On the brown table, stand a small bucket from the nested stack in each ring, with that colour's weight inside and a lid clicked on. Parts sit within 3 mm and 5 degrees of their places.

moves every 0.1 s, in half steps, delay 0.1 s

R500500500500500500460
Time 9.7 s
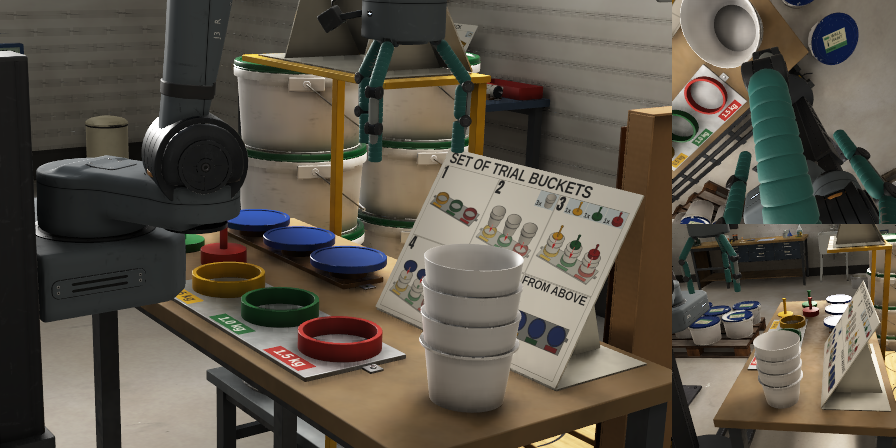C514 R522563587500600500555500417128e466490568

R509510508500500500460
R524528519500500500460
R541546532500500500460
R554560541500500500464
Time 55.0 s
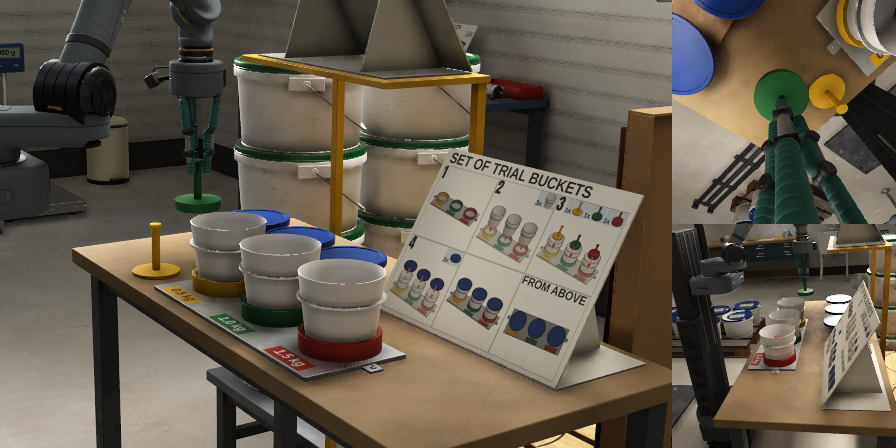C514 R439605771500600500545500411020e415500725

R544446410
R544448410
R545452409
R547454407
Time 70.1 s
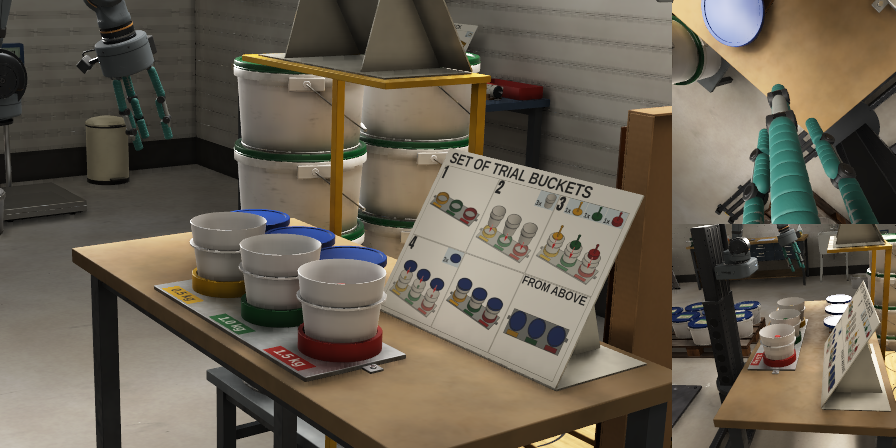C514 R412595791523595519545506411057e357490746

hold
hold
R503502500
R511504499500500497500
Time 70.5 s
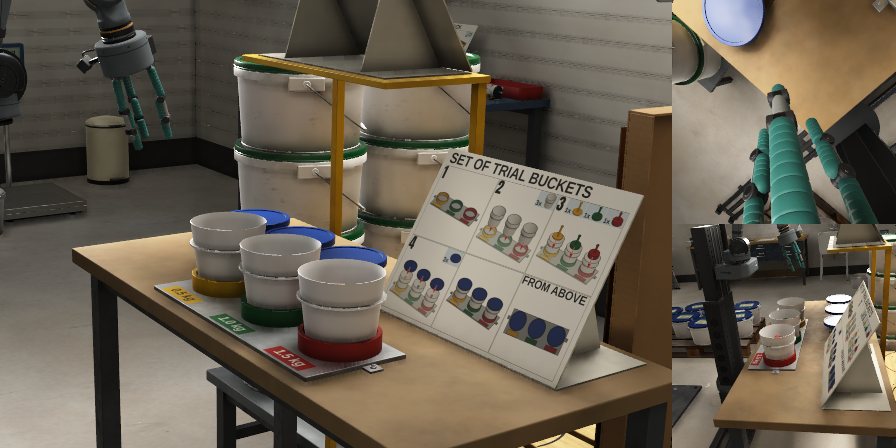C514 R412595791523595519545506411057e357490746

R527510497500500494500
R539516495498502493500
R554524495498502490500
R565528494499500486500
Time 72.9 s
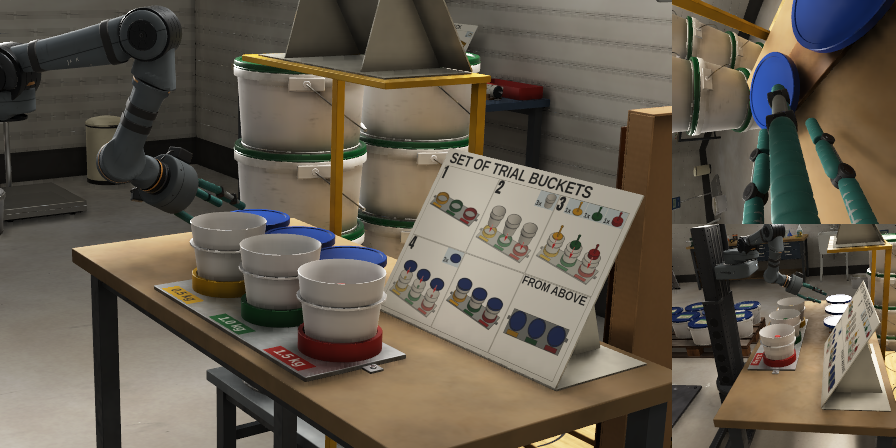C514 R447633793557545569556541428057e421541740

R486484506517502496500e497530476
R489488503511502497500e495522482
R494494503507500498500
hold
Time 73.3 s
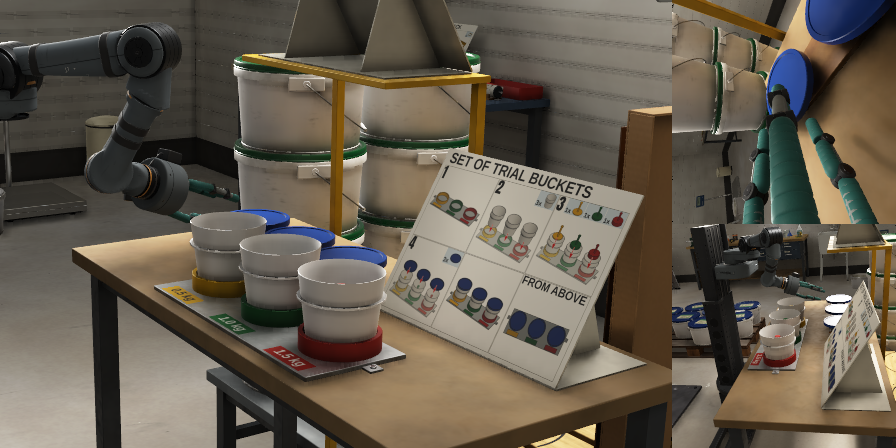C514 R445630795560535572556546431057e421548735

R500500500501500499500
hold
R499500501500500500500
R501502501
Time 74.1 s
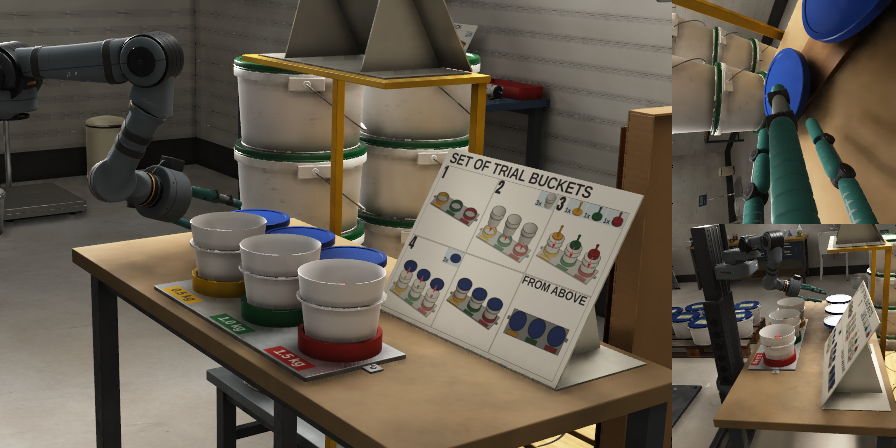C514 R446634796559534573556547432057e422552736

R521520525
R521514525
R517508520
R512506514
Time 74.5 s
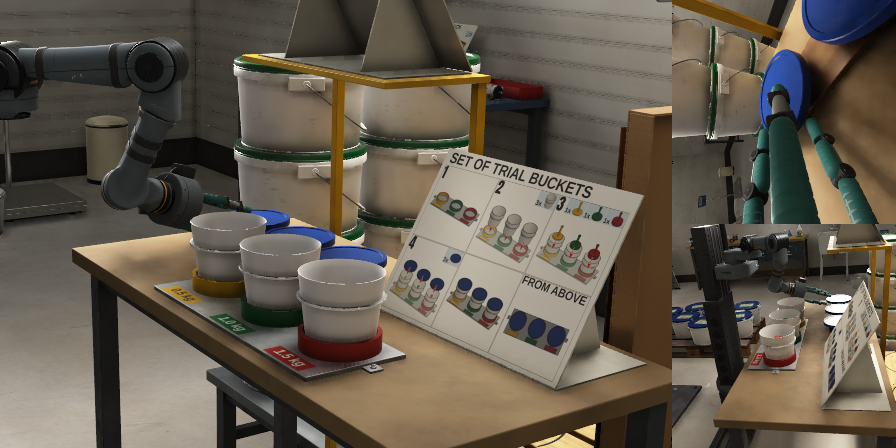C514 R451638801559534573556547432057e424555743

R506504508
hold
hold
R500500497500500500460
R501500499500500500460
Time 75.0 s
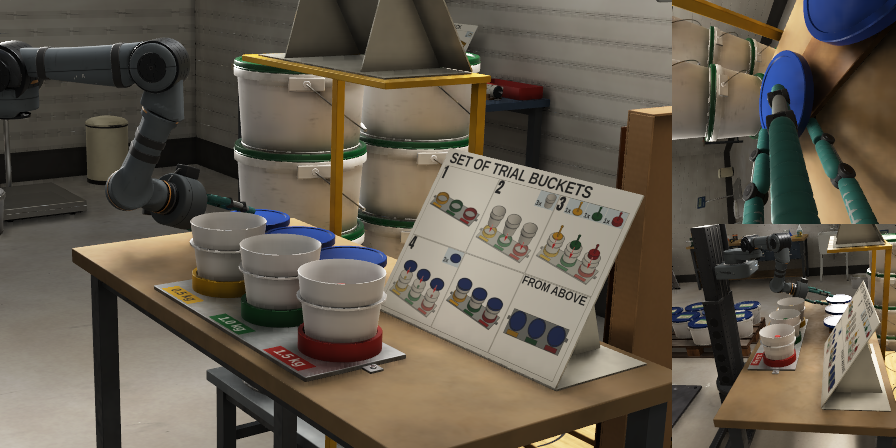C514 R452639803559534573556547432057e424556746

R500500500500500500460
R500500500500500500460
R500500500500500500466
hold
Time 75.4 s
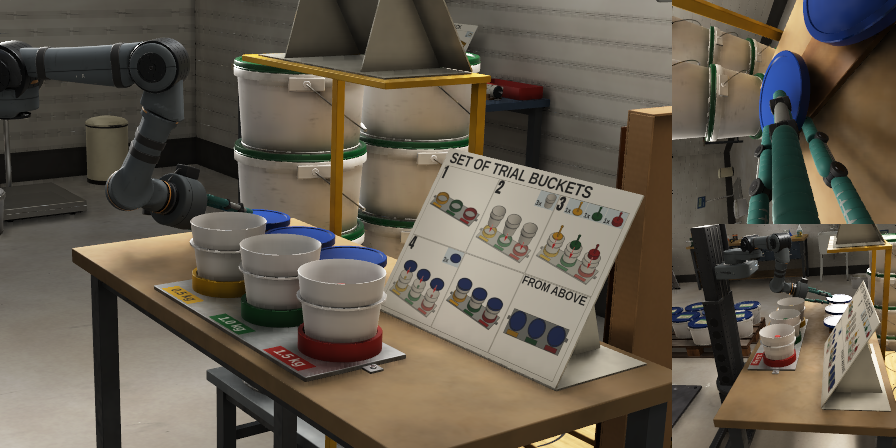C514 R452639803559534573556547432038e424556746

hold
hold
hold
hold
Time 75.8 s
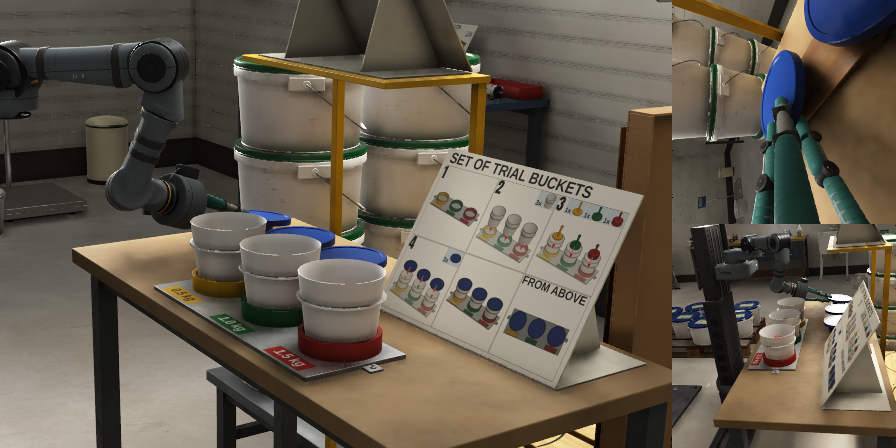C514 R452638803560534573557547432025e424556746

hold
hold
R500496500
R501488501
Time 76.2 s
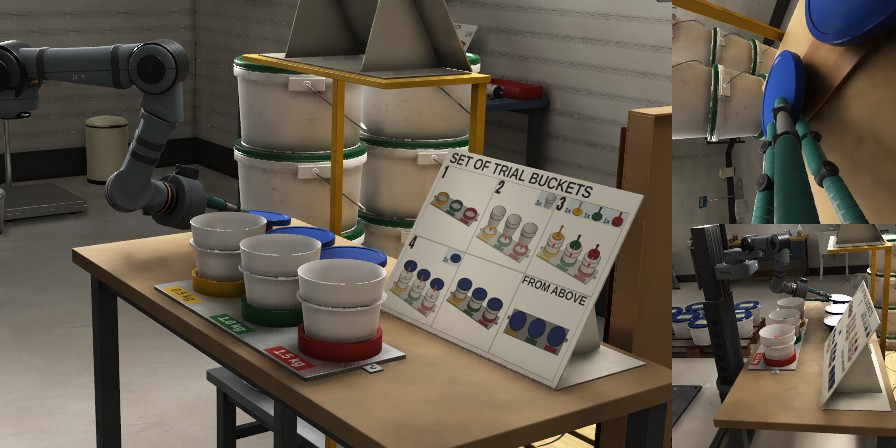C514 R452638803560533573557547433025e424556746

R501478501
R501468501
R501456496
R498444482501500499500
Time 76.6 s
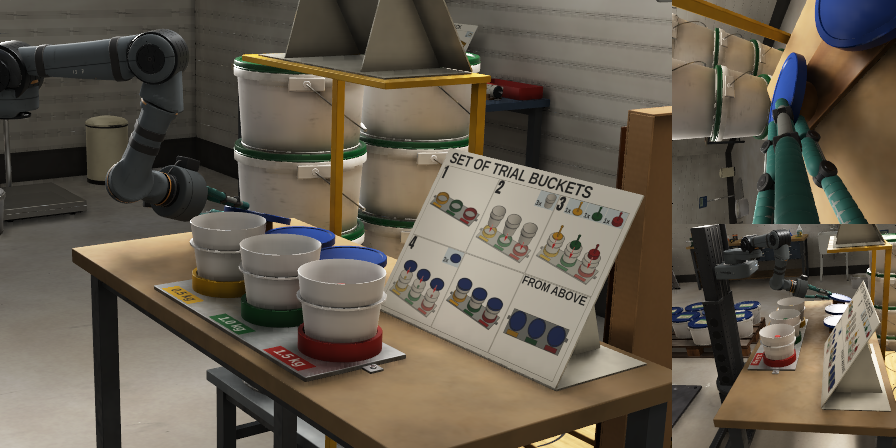C514 R453633803560534573556547432021e423551747

R493442451506498497500
R492448420508496494500
R491456400511496491500
R491462394512496490500
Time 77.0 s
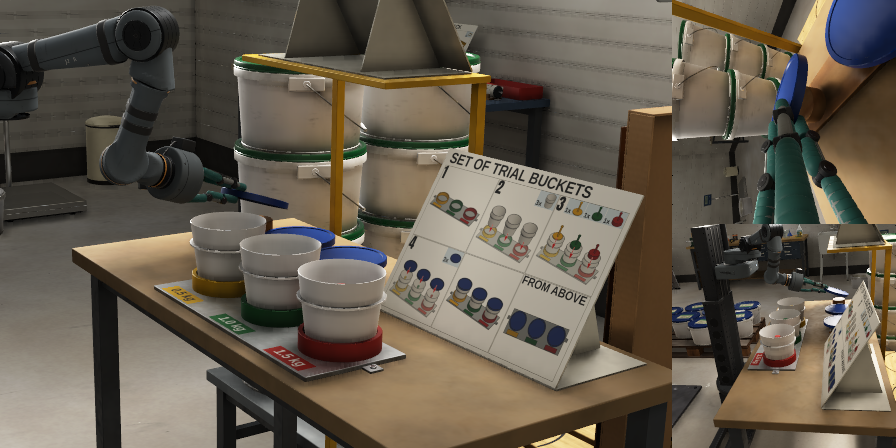C514 R452622793560531574558548434021e419541735

R489468396514496491500
R489472396514496491500
R489476393514496491500
R491478391512496490500
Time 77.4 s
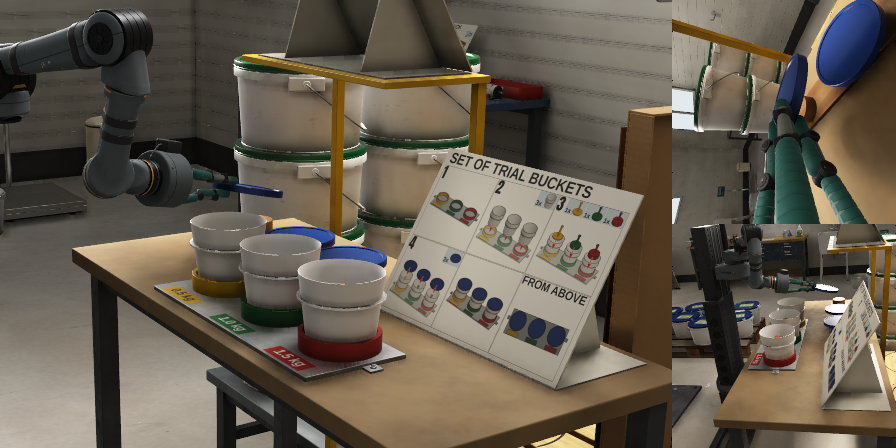C514 R449614770559519578563550440021e411541709

R491480391512496490500
R491482394514496491500
R491484394514498491500
R492486393511500491500
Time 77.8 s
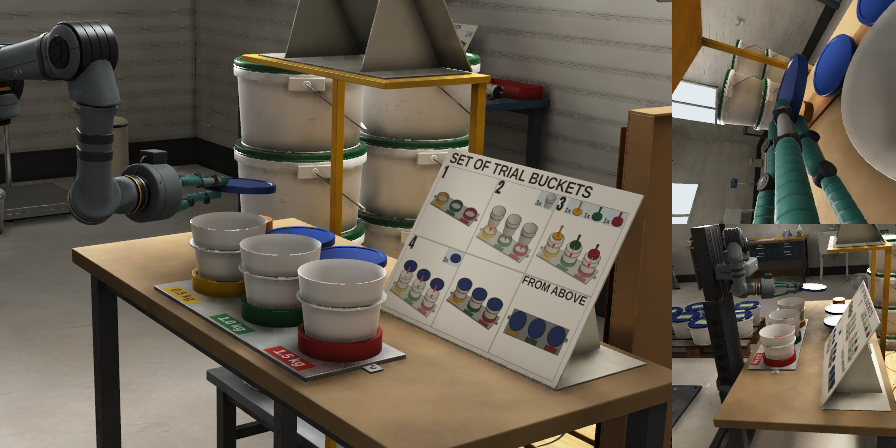C514 R447610747557507582569551448021e401545690

R492488390508500494500
R492490390507500495500
R492492390
R494498394
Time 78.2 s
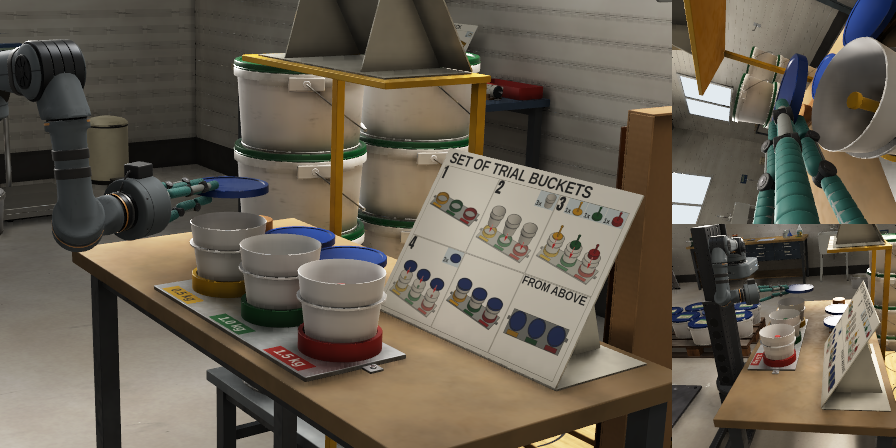C514 R445607723556499583572550453021e392552677

R498506417
R500512441
R503510470
hold
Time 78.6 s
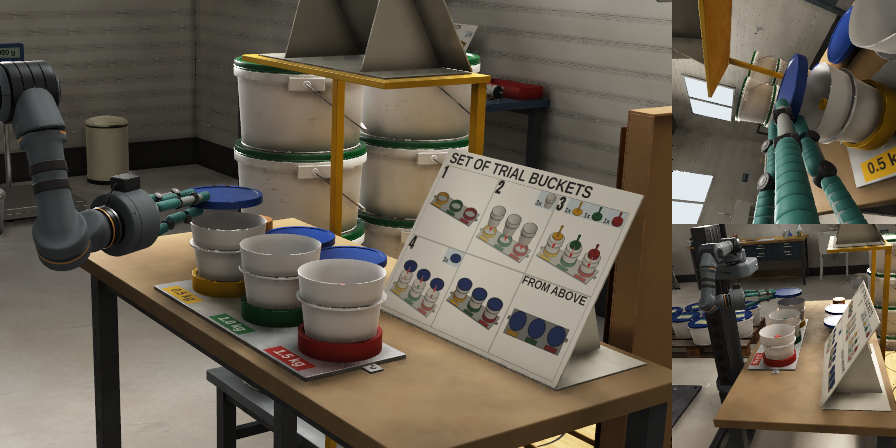C514 R443608705556498583572550453021e384559669

hold
R500500500
R500502500
R497516503
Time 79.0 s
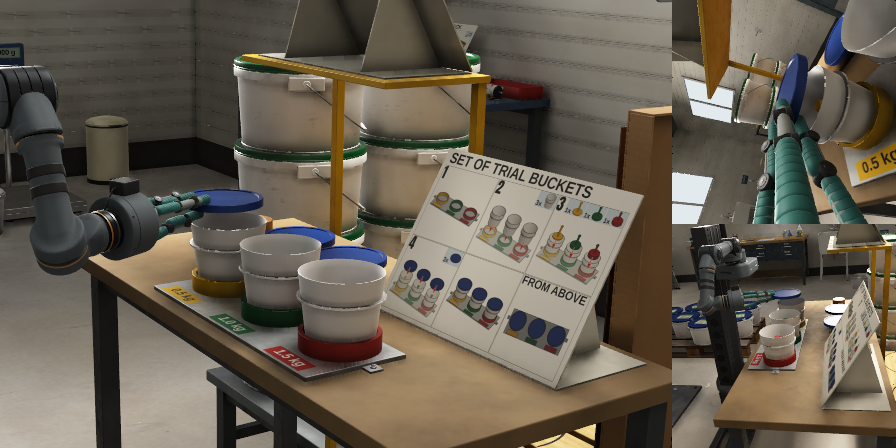C514 R444609703556498583572550452021e384560669

R497532506
R499536507
R502530504
R501522501
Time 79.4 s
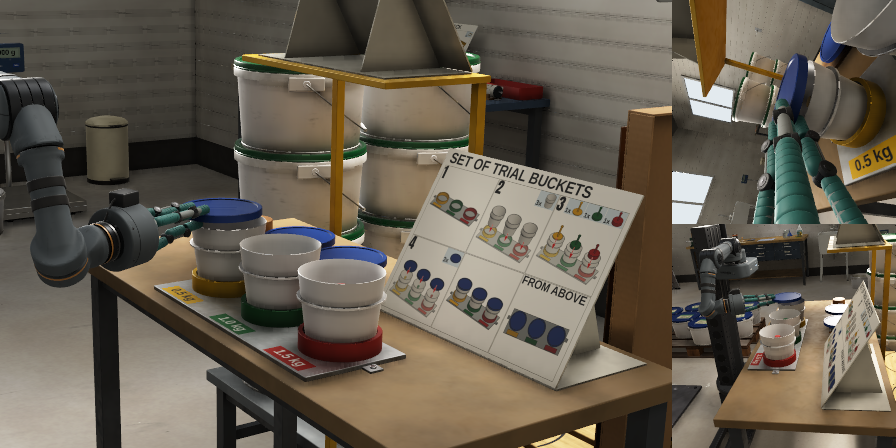C514 R443614704556497583572550452021e384565669

R501514501500500500526
R500508500
R500502500
R500500500
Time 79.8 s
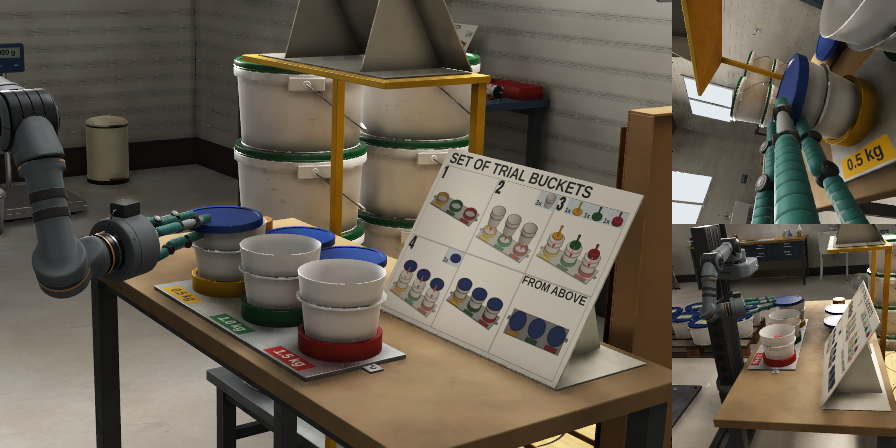C514 R444618705556497583572550453029e384569669

hold
hold
hold
R499508499
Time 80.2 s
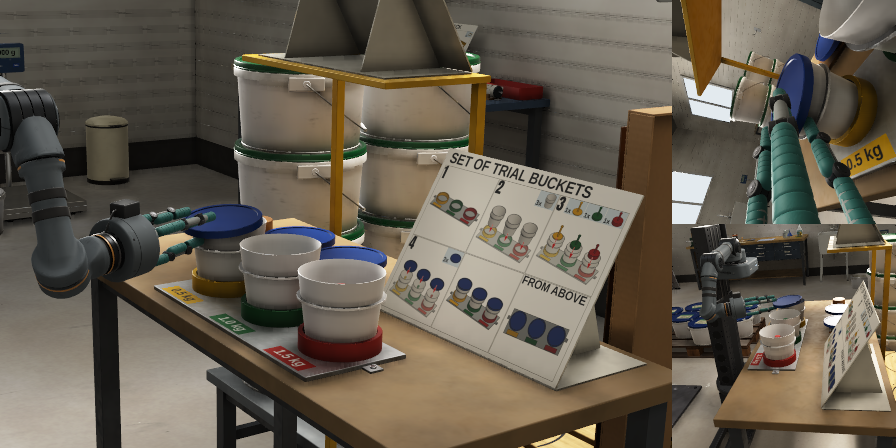C514 R444618705556497583572550452047e384569669

R498514496
R492510488
R486502479
R480496471
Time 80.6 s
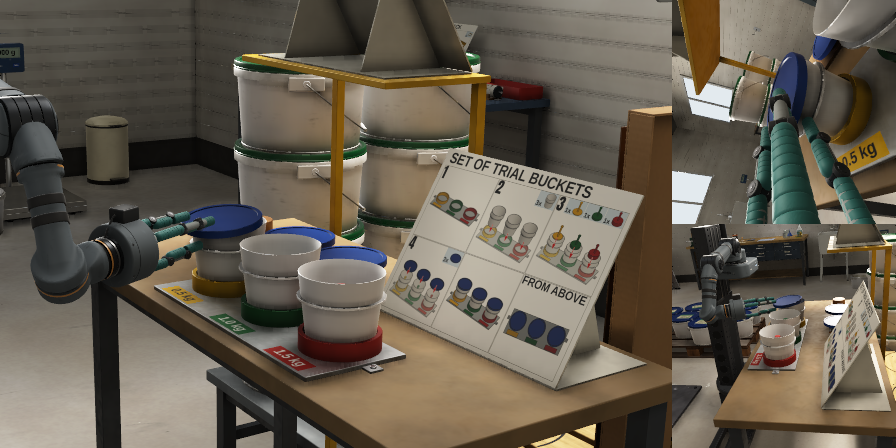C514 R443620704556497583572550453047e383571669

R480492471
R489494482
R497498494
hold
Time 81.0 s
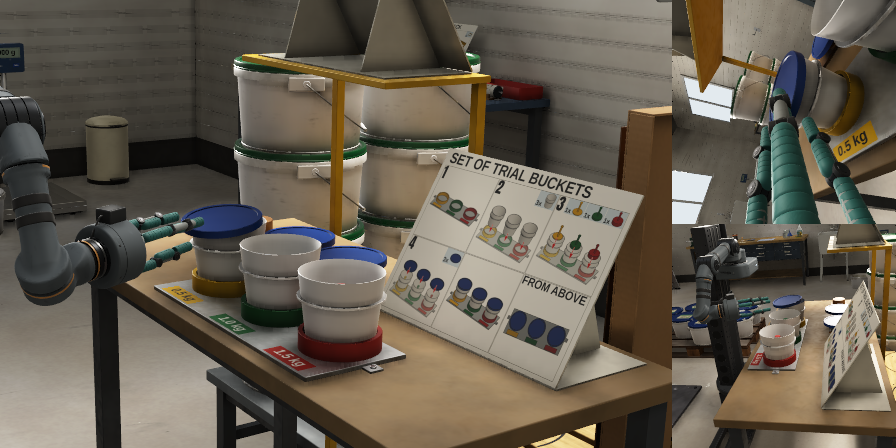C514 R439619698556498583572550452047e380572666

hold
R497484497
R497468497
R505472507
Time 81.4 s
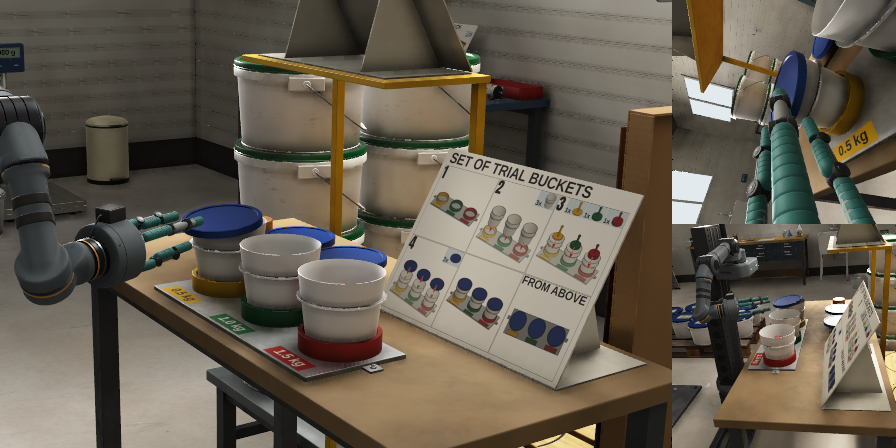C514 R439617698556497583572550452047e379570666

R512486519
R514496523
R514498521
R514498518
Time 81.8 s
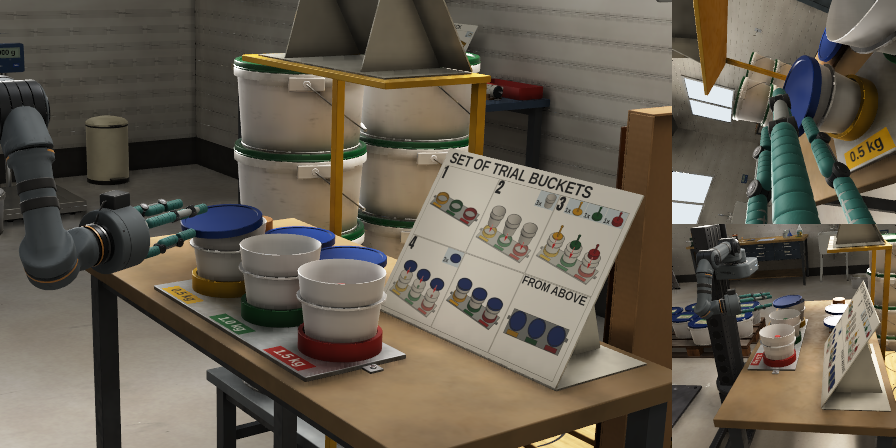C514 R441613701556498583572550452047e382565667

R512500516
R508500512
R505500507
hold
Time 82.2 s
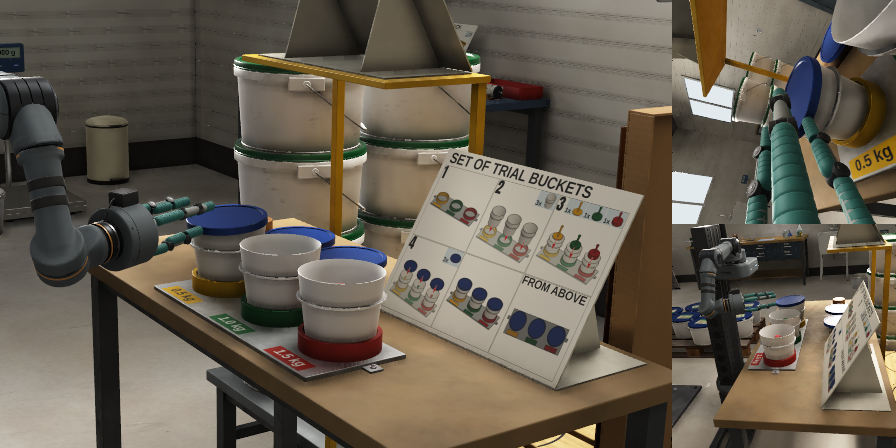C514 R443613705556497583572550452047e384564669

R499500499499500501460
R495496493499500501460
R492490490500500500460
R494474492500500500461
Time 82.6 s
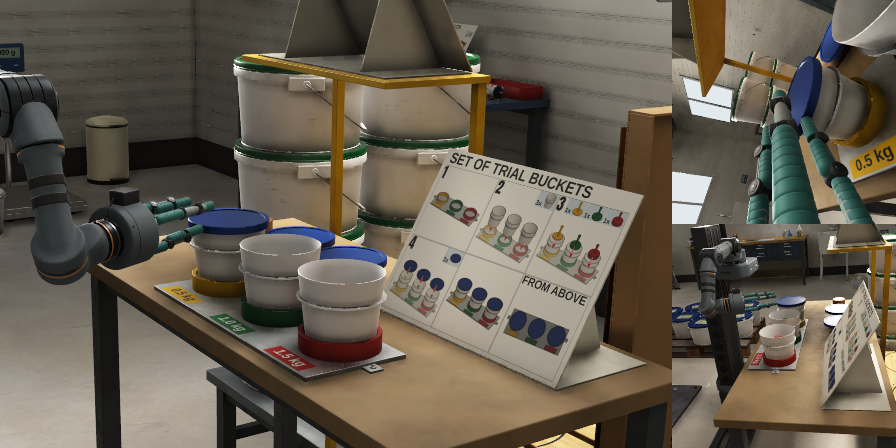C514 R443613704556498583572550452039e384563669

R500464500
R512472519492500503500
R524488536483500509500
R530500547478500515500
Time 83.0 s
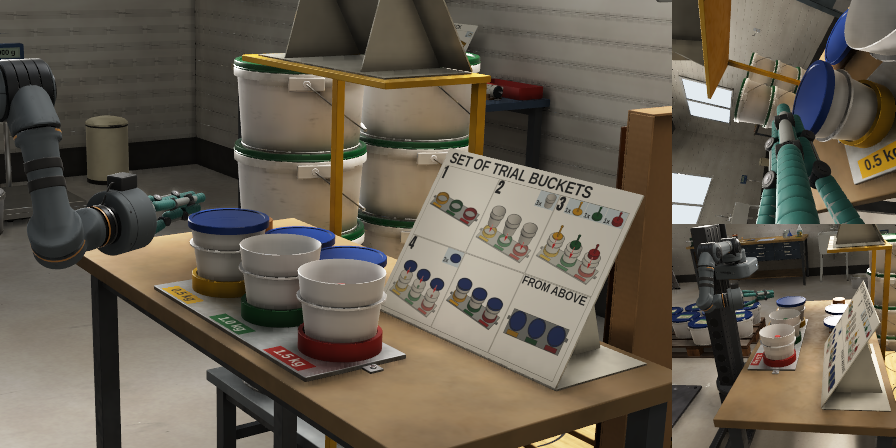C514 R444607705557501582571550451005e384556669

R535506551477500517500
R533512549477498517500
R532518548475498515500
R526518537479500514500
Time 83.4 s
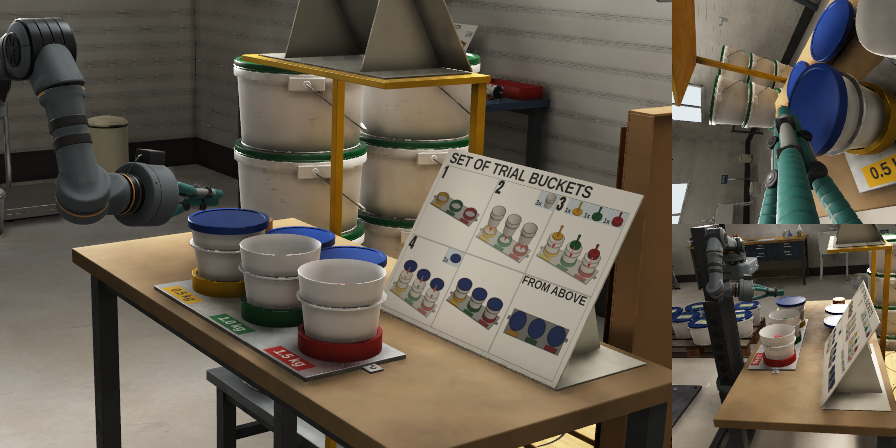C514 R451608715555521581565549443002e391541679

R518514527485500511500
R508508512492500506500
hold
R500500500
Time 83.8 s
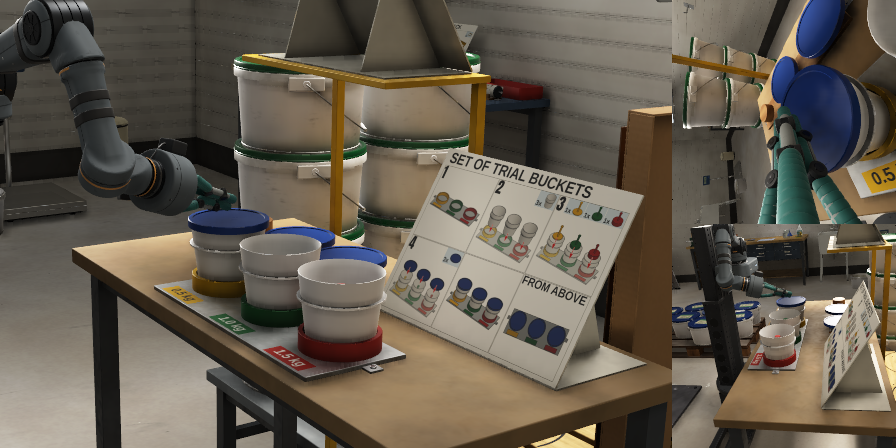C514 R455611721553534578562547437002e394535686

hold
hold
R500500500
R500506500
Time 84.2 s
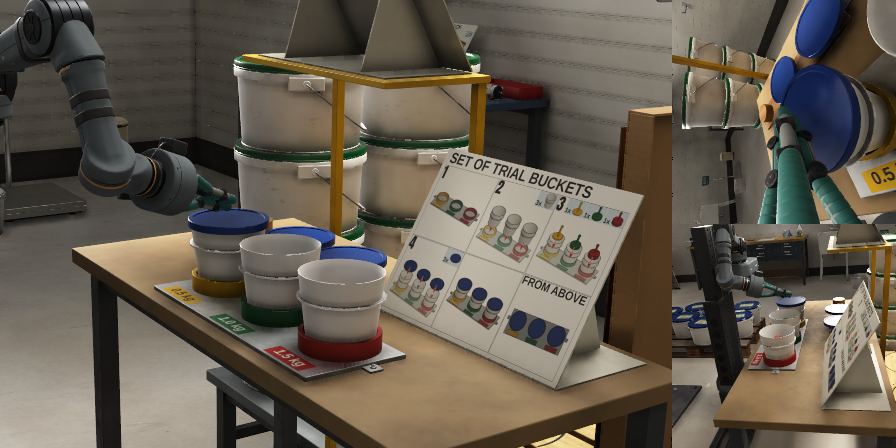C514 R455611721553534578562547437002e394535686

R501516501
R504522501
R503520500
R500516500
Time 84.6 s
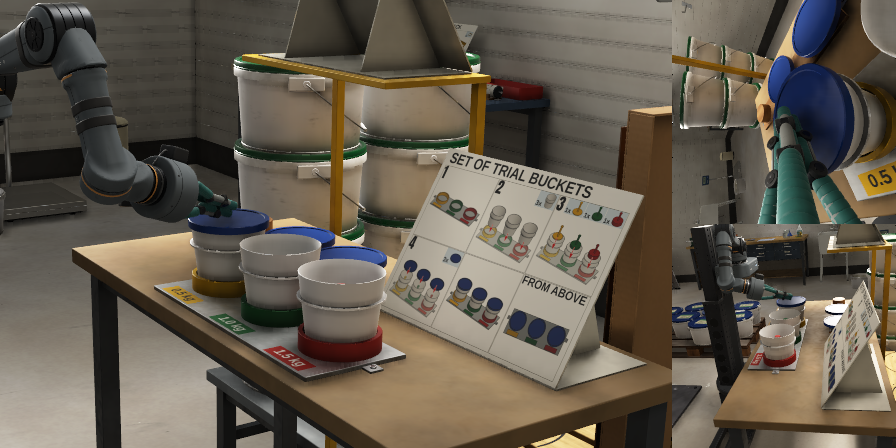C514 R455614722553534578562547437002e395537686

R500520500
R501524499
R503524500
hold
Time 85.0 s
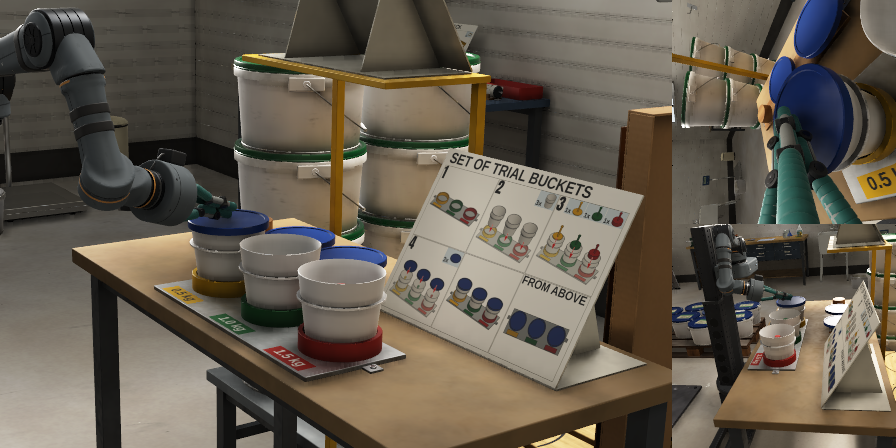C514 R455615721554532578563546438002e395540685

hold
R503520500
R503514500
R503506500
R501498499
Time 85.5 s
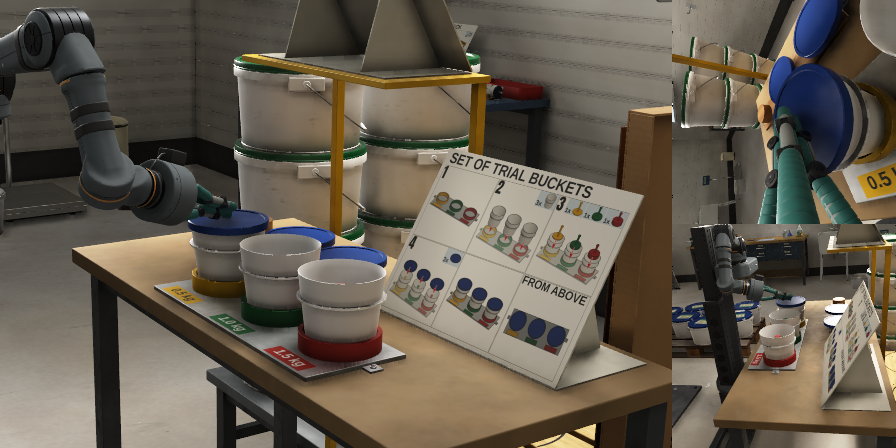C514 R455615721553532578563547438002e395539685

R500488500
R500480500
R500482500
R500490500
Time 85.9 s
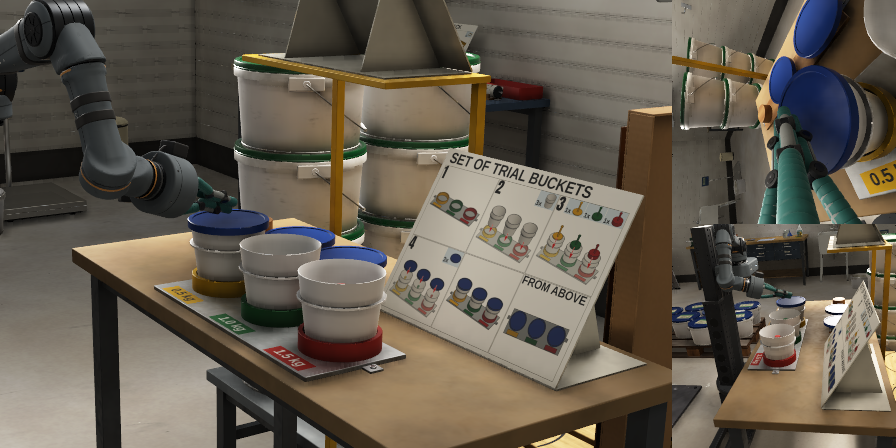C514 R455612721553534577562547437002e395536686

hold
hold
hold
R499476504500502500540
R496452513500506500540
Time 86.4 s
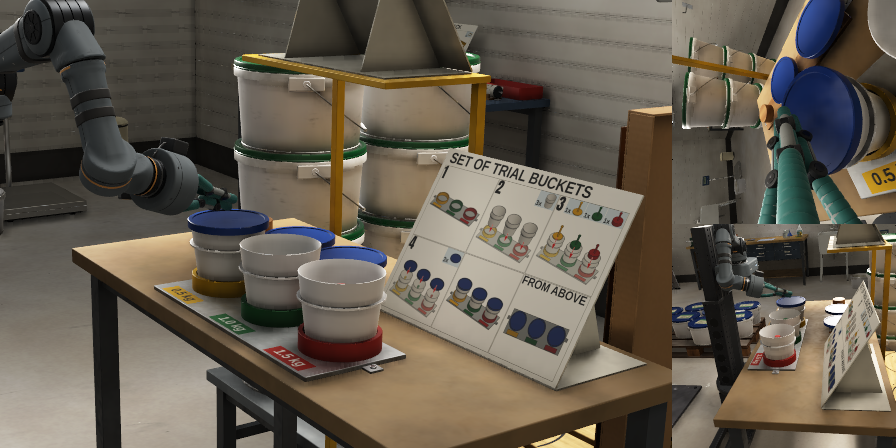C514 R455611721553534578562547437002e394535687

R491446540500510500540
R486456569500514500540
R487484588500518500540
R490512597500520500532
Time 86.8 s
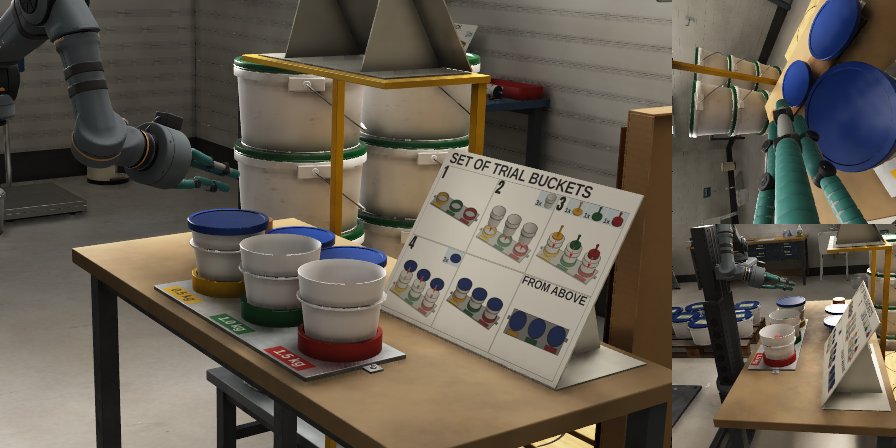C514 R454601729559534573557547432024e392522694

R497534595503522500500
R504550588503522500500
R511562580500522500500
R520570573499522501500
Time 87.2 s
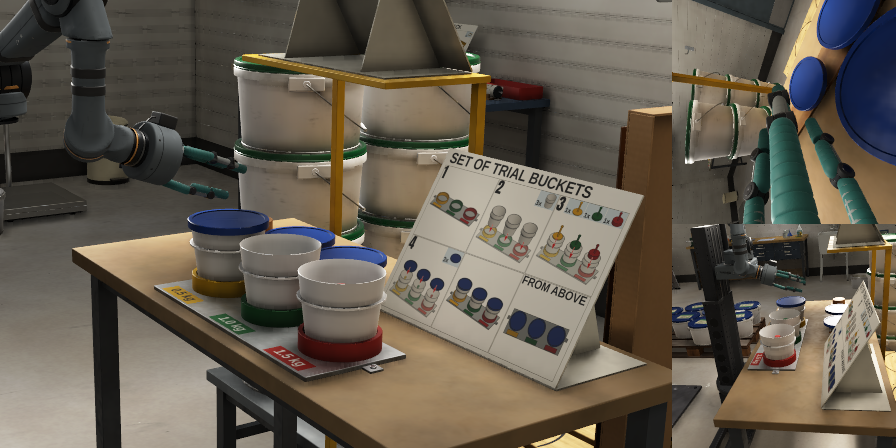C514 R453607750571534562544547424056e398522706

R530576562499520501500
R534578552500518500500
R533566535500514500500
R529550521500510500500
